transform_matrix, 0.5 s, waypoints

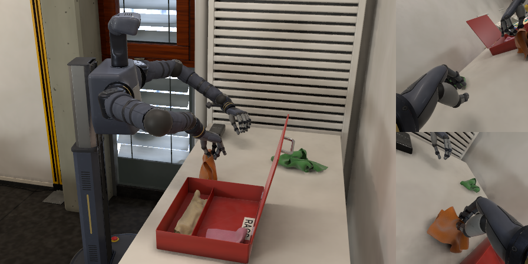R 442 -116 925, 9 6 -99, 83 55 11, 0, tips 16 38 124, 20 53 125, 4 52 125, -12 47 122, -27 88 110. L 572 218 903, 25 -53 -81, -50 64 -58, 18, tips 15 -30 124, 21 -63 126, 4 -63 125, -12 -64 122, -28 -66 109. Base. Camera 482 -1881 1747, -5 92 -38, 100 6 0
right matrix: -0.552 0.829 0.088 0.442 0.834 0.548 0.060 -0.116 0.002 0.106 -0.994 0.925; gripper: 0.000; thumb: 0.016 0.038 0.124; index: 0.020 0.053 0.125; middle: 0.004 0.052 0.125; ring: -0.012 0.047 0.122; little: -0.027 0.088 0.110
left matrix: -0.825 -0.505 0.253 0.572 -0.554 0.639 -0.534 0.218 0.108 -0.581 -0.807 0.903; gripper: 0.018; thumb: 0.015 -0.030 0.124; index: 0.021 -0.063 0.126; middle: 0.004 -0.063 0.125; ring: -0.012 -0.064 0.122; little: -0.028 -0.066 0.109
base: 0.000 0.000 0.000

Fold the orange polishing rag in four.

right matrix: -0.543 0.830 0.124 0.476 0.840 0.538 0.078 -0.094 -0.002 0.146 -0.989 0.910; thumb: 0.018 0.058 0.115; index: 0.020 0.040 0.120; middle: 0.004 0.046 0.122; little: -0.027 0.089 0.110
left matrix: -0.825 -0.505 0.253 0.572 -0.554 0.638 -0.534 0.218 0.108 -0.581 -0.807 0.903; ring: -0.012 -0.065 0.122
base: 0.000 0.000 0.001
